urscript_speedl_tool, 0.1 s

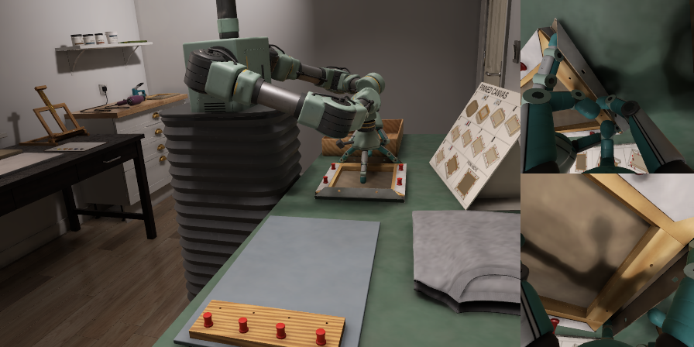R 319 442 1354, 2 100 6, 32 -6 94, 142, tips 0 -109 127, 96 55 129, -96 55 129. L 347 402 1428, -9 97 -25, 31 26 91, 16, tips 0 -10 140, 17 -9 108, -16 -9 109. Base. Camera 441, -2 29 96, 100 8 0

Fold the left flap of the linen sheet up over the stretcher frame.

speedl(in_tool([0.002, 0.010, 0.001, -0.08, 0.02, 0.00]), a=5) # right
rq_move(0) # right
set_thumb([0.000, 0.000, 0.000]) # right
set_index([0.000, 0.000, 0.000]) # right
set_middle([0.000, 0.000, 0.000]) # right
speedl(in_tool([0.000, -0.006, -0.020, 0.00, 0.00, 0.00]), a=5) # left
rq_move(227) # left
set_thumb([0.000, 0.013, 0.001]) # left
set_index([0.000, 0.000, 0.000]) # left
set_middle([0.000, 0.000, 0.000]) # left
set_base([0.001, 0.001, 0.01])
